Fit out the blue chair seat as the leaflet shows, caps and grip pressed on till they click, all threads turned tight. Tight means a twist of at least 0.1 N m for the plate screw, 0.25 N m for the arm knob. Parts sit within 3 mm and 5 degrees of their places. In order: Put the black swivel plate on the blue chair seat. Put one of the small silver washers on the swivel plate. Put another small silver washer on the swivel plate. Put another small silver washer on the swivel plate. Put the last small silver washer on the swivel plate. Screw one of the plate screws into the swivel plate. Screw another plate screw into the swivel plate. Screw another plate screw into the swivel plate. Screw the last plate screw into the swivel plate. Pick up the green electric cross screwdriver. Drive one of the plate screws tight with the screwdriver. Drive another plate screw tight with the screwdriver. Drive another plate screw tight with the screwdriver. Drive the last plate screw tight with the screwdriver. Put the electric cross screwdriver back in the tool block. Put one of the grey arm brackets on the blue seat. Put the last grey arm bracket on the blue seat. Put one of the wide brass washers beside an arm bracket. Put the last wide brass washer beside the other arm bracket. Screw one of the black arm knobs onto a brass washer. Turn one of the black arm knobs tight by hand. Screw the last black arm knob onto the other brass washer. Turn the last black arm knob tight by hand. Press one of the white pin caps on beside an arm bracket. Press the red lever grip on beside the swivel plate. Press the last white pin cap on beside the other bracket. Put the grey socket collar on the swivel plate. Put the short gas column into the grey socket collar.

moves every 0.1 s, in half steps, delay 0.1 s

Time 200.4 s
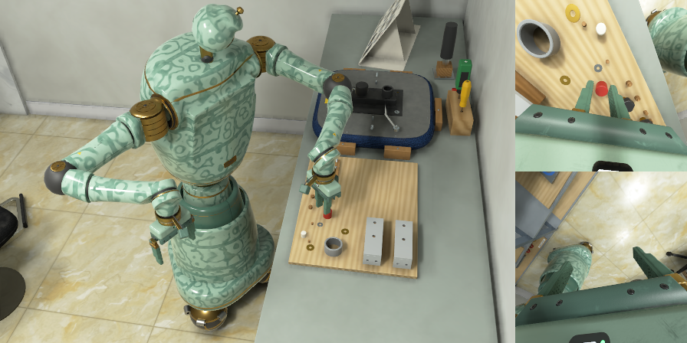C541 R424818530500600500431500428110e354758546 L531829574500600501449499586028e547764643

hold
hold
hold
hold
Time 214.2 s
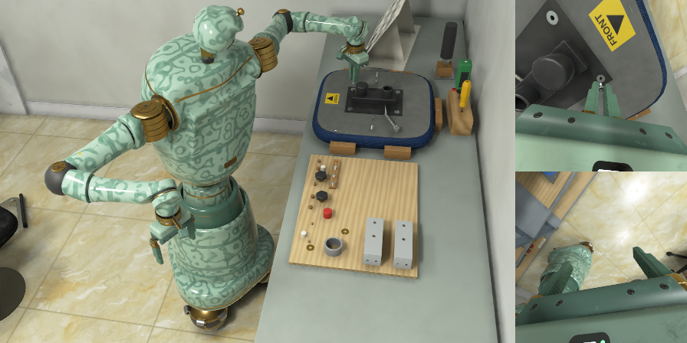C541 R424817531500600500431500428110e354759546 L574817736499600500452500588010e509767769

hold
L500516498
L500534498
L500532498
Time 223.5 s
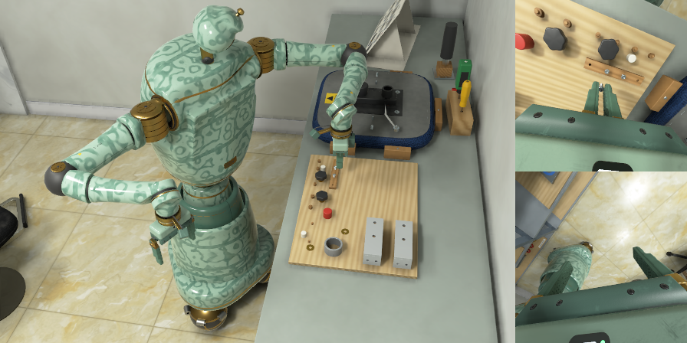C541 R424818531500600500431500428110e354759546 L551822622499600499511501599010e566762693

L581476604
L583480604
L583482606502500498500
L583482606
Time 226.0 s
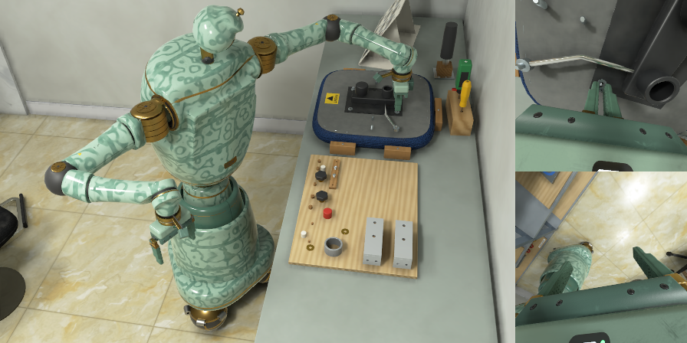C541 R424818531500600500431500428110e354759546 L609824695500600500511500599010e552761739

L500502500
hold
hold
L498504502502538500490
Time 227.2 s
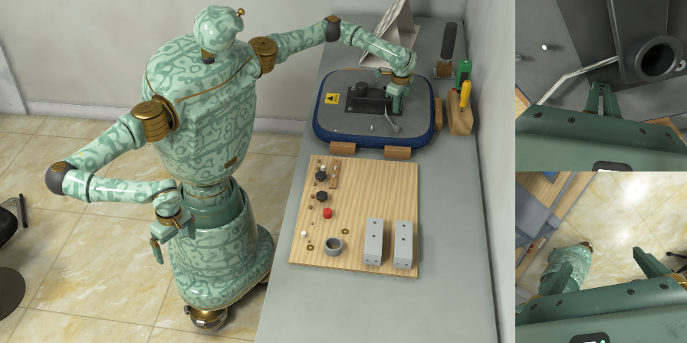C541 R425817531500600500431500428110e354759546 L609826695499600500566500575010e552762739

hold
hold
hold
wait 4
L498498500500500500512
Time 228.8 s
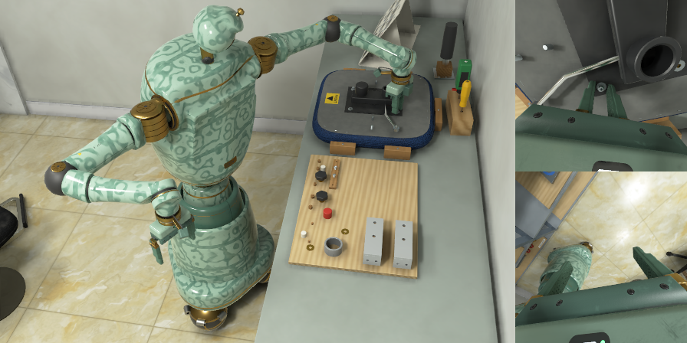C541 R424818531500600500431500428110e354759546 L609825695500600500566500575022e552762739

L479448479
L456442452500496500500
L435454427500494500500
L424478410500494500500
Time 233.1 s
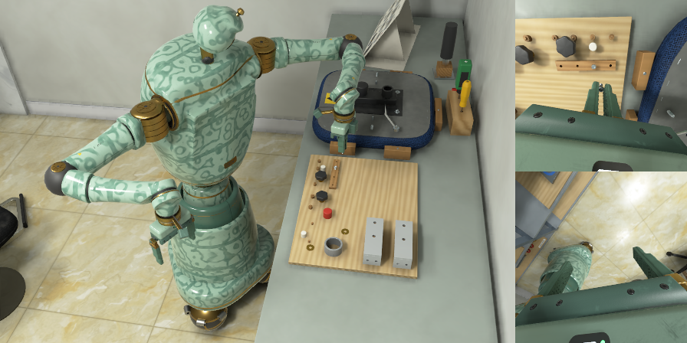C541 R424818531500600500431500428110e354759546 L556818642499600500540501592010e564763714

L549490616502478498500
L540496620502478500500
L534498624500478500500
L526500625500478500500
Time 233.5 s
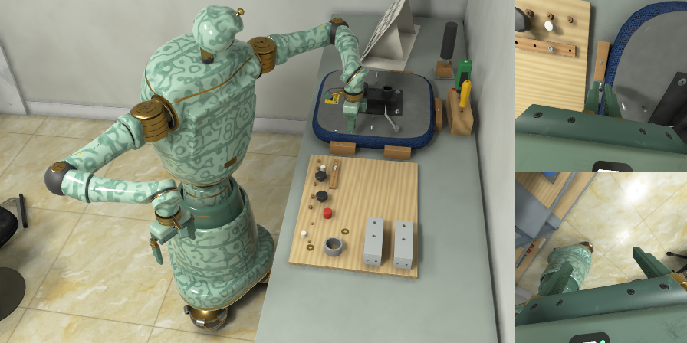C541 R424818531500600500431500428110e354759546 L564817663499600500527501596010e556761732

L520500625502478500500
L514500625502478500500
L508500621502478500500e412486574
L501500606502482500500e421494556
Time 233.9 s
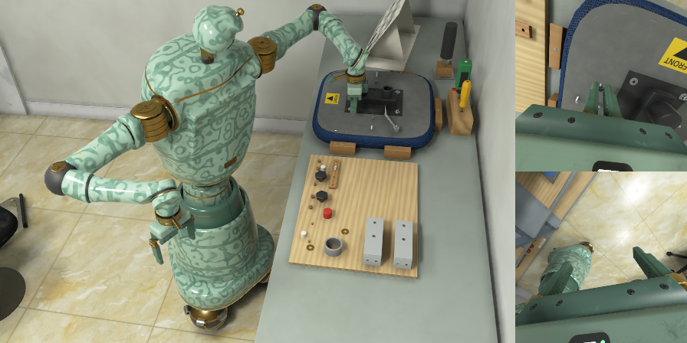C541 R424818531500600500431500428110e354759546 L568817689499600499511501599010e539757753

L498500580502486500500e438498541
L498500550502492500500
L499500520
L500500504
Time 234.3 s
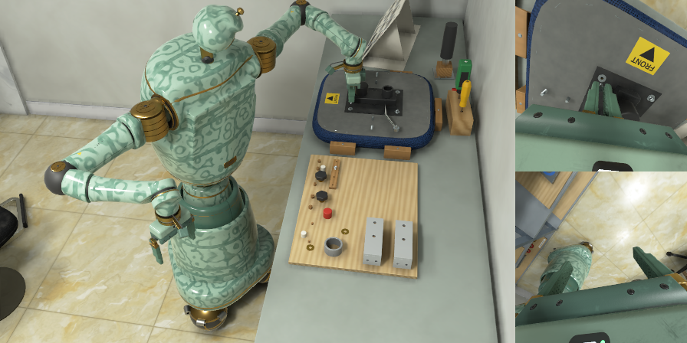C541 R424817531500600500431500428110e354759546 L568817704500600500502500600010e526756762

hold
hold
L498518500
L498534498
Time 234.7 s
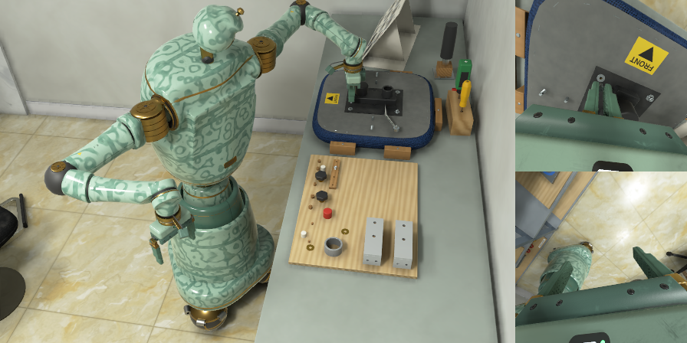C541 R424817531500600500431500428110e354759546 L568818704499600500502500600010e526756762

L500532498500500498500
L500520500
L498516500
L498514500
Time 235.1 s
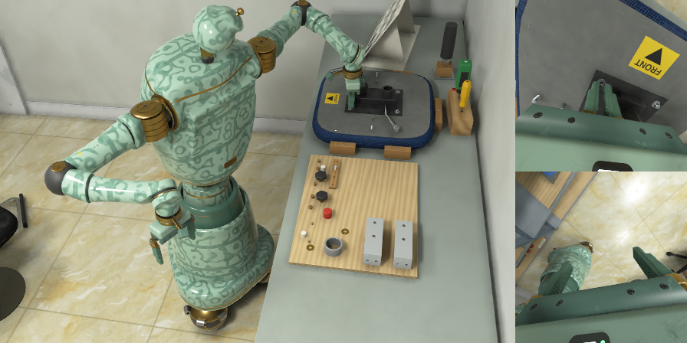C541 R424817531500600500431500428110e354759546 L568823704500600500502500600010e526756762

hold
L502512502
hold
hold
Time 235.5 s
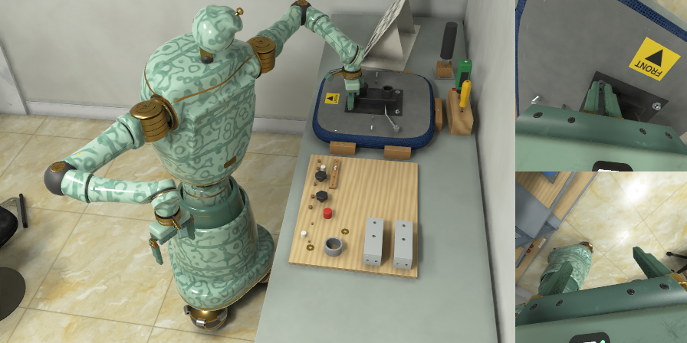C541 R424818531500600500431500428110e354759546 L567824704500600500502500600010e526756762

L504506500
L504502498
L504500500
hold
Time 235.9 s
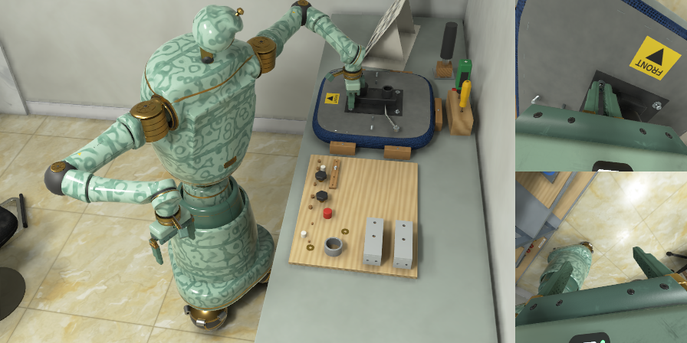C541 R424818531500600500431500428110e354759546 L568824704500600500502500600010e527756762

L498500502
hold
L496500502
L496500500
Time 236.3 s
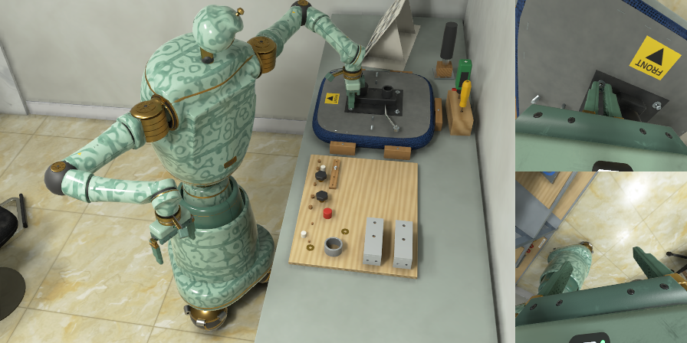C541 R424817531500600500431500428110e354759546 L568824704500600500502500600010e526756762

L498500498
hold
L502500498
hold
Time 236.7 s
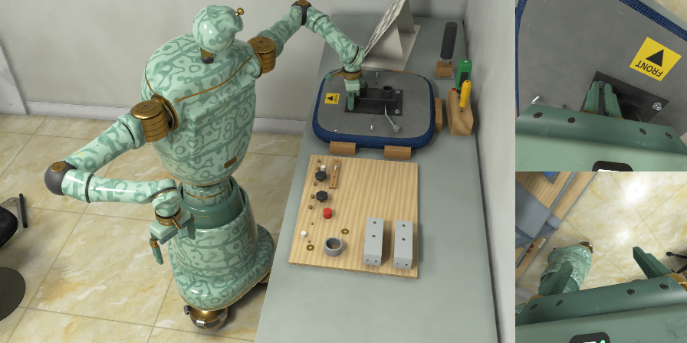C541 R424817531500600500431500428110e354759546 L567824703500600500502500600010e527756762

L502500500
L502498502
hold
L498500502
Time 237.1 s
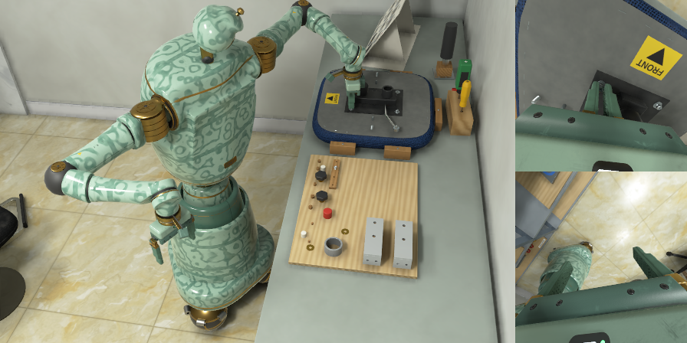C541 R424817531500600500431500428110e354759546 L568824704500600500502500600010e527756762

L498504502
L498508500
L500508500
hold
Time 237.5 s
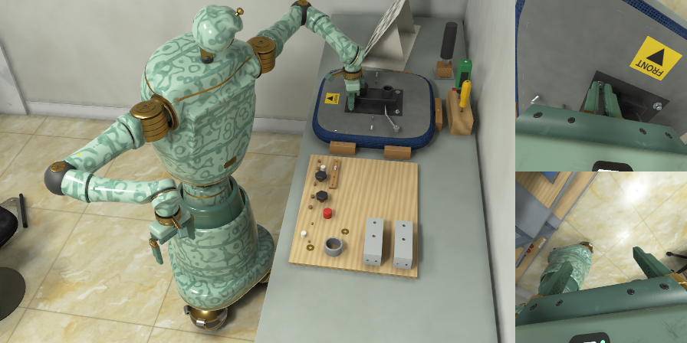C541 R424817531500600500431500428110e354759546 L568824704501600500502500600010e526756762

hold
L502504500
L502502502
L502502504
L500502506
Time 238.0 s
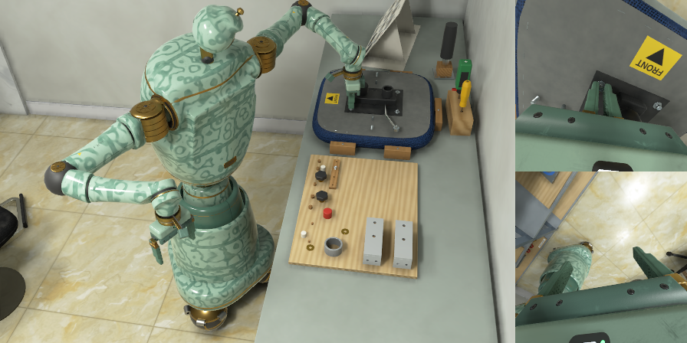C541 R424818531500600500431500428110e354759546 L568824704500600500502500600010e526756762

L498502506
L496502504
L496500500
L494500498
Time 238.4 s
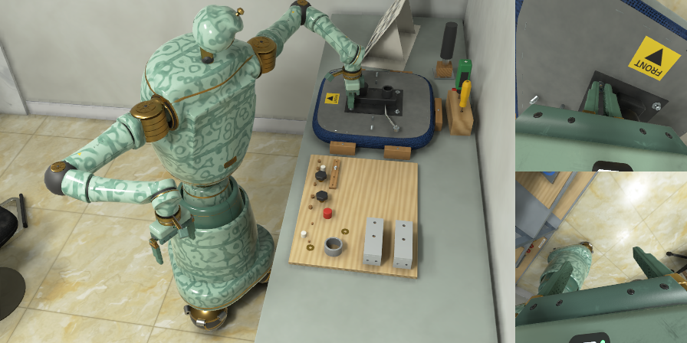C541 R424818531500600500431500428110e354759546 L567824704500600500502500600010e526756762

L496500496
L500500496
L504500496
L504500498
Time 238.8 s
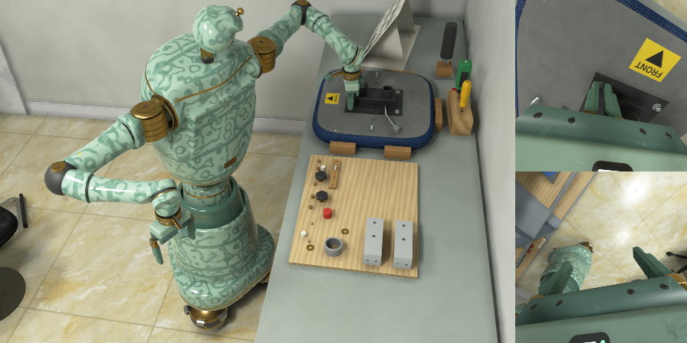C541 R424817531500600500431500428110e354759546 L567824704500600500502500600010e526756762

L506498500
L506498502
L502500504
L498500504
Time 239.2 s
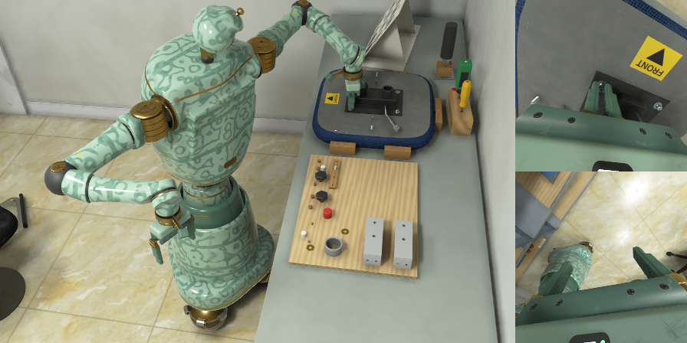C541 R424818531500600500431500428110e354759546 L568824704500600500502500600010e527756762

L496502502
L498504500
L500504500
L500502500
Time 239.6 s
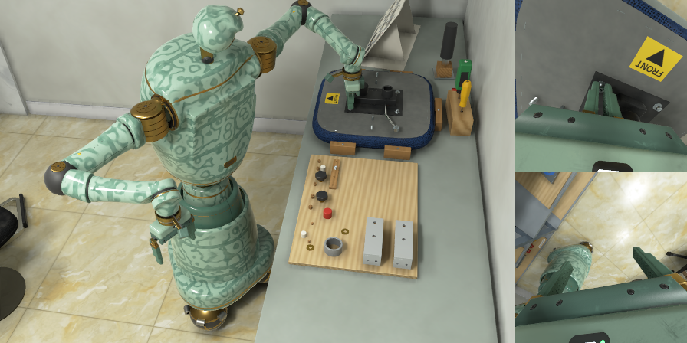C541 R424818531500600500431500428110e354759546 L567825704500600500502500600010e526756762

hold
hold
L498504500500538500490e496510504
L498508500500576500500
L498506500500584500500
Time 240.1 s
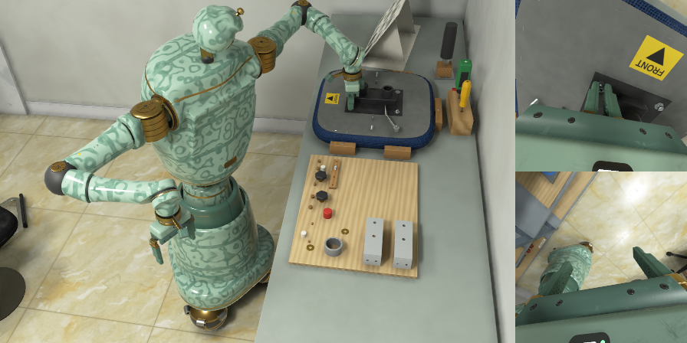C541 R424818531500600500431500428110e354759546 L567826704500600500512500599010e526756762

L500500500500572500500
L500494500500542500500
L500490500500516500500
hold
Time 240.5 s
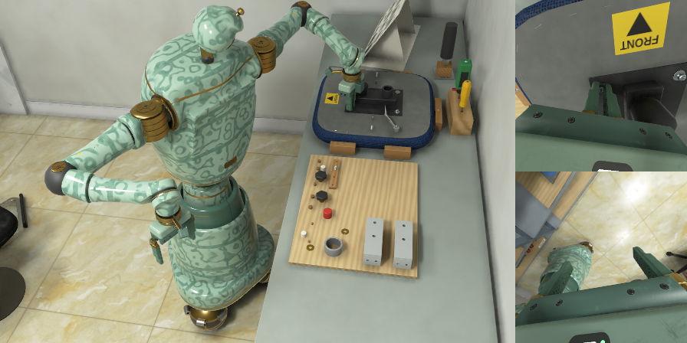C541 R424817531500600500431500428110e354759546 L567826704500600500558500581010e526757762

hold
L498498500
hold
hold
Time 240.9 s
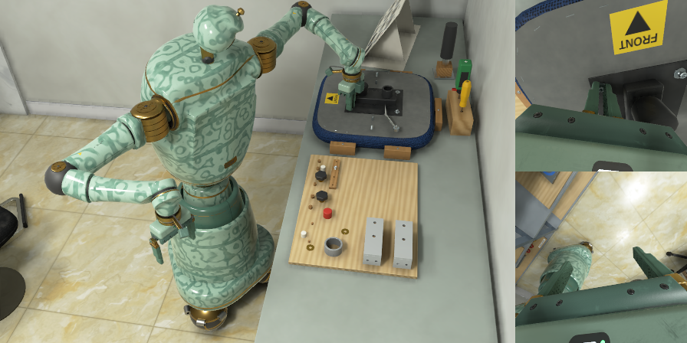C541 R424817531500600500431500428110e354759546 L567826704500600500559500581010e526757762

hold
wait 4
L500498500500500500512
hold
hold
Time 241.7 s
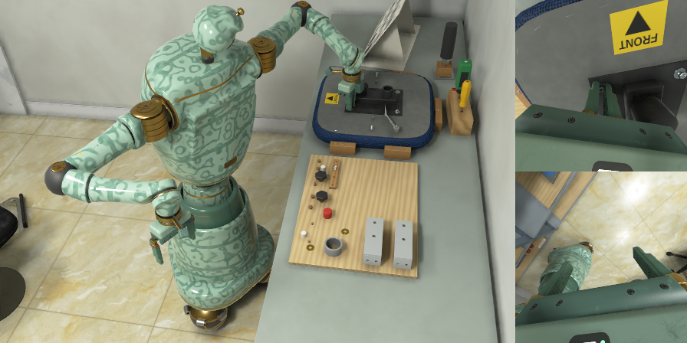C541 R424817531500600500431500428110e354759546 L567826704500600500559500581010e526757762

hold
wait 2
L498496500
L498482498
L500460492
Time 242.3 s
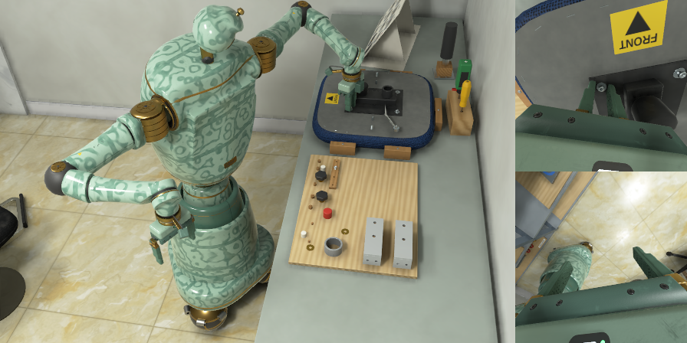C541 R424818531500600500431500428110e354759546 L567825704500600500559500581022e526757762

L502452460
L504458418
L501476384
L494496370500500502500
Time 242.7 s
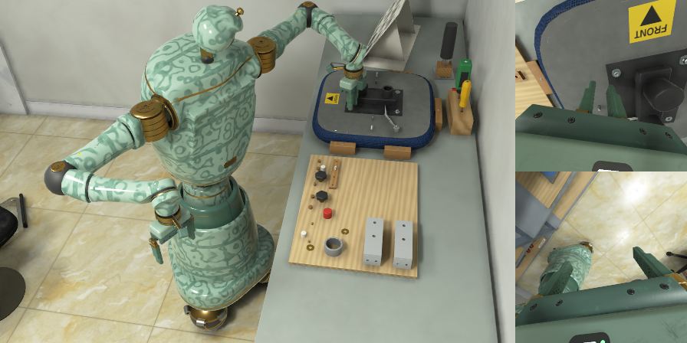C541 R424818531500600500431500428110e354759546 L568817688500600500559500581022e538757754

L482510367
L472518367
L462522372e573518393
L454522374e563514387
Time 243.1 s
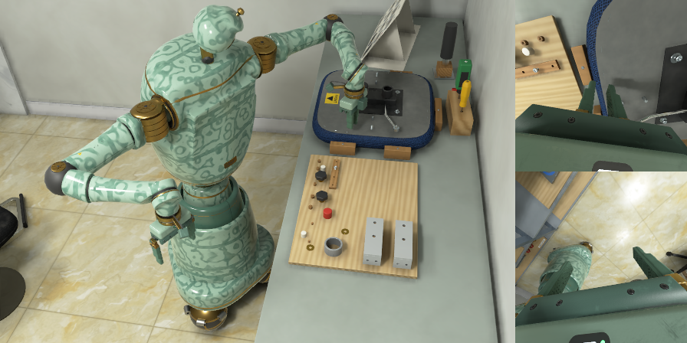C541 R424817531500600500431500428110e354759546 L562820661499600501559500581022e556761733

L446520379
L437522385498500500500
L442526405
L455528436
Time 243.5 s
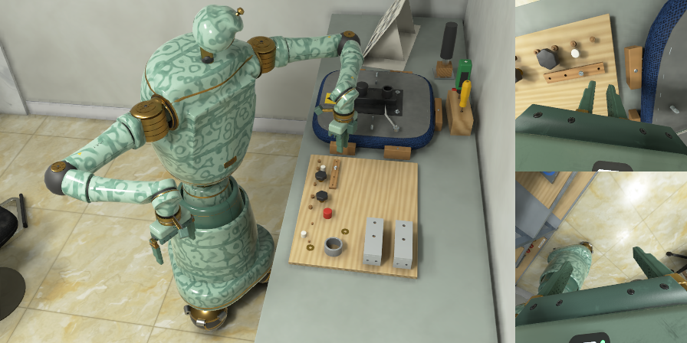C541 R424818531500600500431500428110e354759546 L550825637500600501559499581022e565765708

L472522465
hold
hold
L500500502
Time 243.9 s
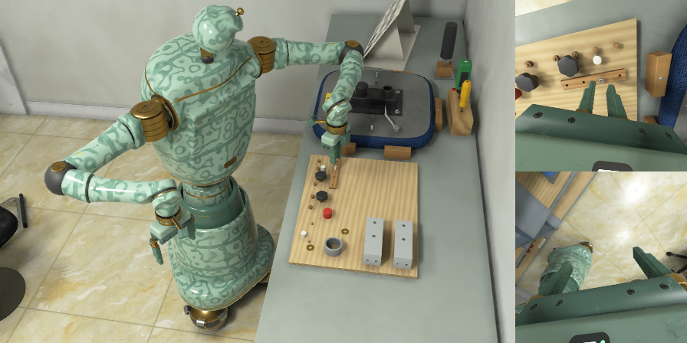C541 R424818531500600500431500428110e354759546 L547828633500600500559500581022e565767702

hold
L500510502
L500526502
L498538502
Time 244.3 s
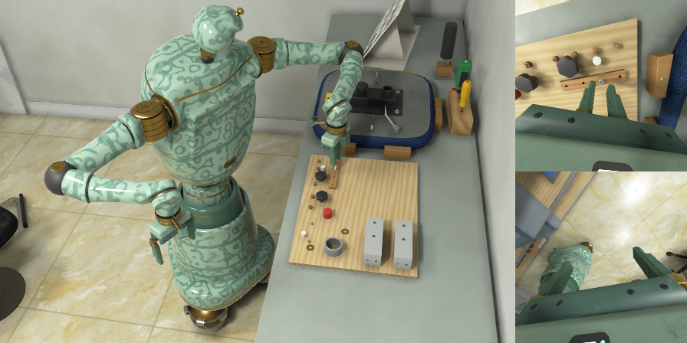C541 R424818531500600500431500428110e354759546 L547830633500600500559500581022e565767702

L498538502
L498528500
hold
hold
